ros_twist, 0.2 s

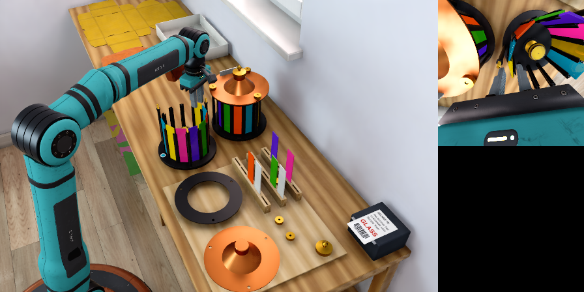R 670 243 169, 0 0 -100, -93 -37 0, 24. Camera 84 -806 1072, 39 62 -68, 83 -56 -3

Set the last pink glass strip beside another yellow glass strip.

twist: {linear: {x: 0.018, y: -0.060, z: 0.231}, angular: {x: 0.00, y: 0.00, z: -0.18}}
gripper: {position: 0.024}
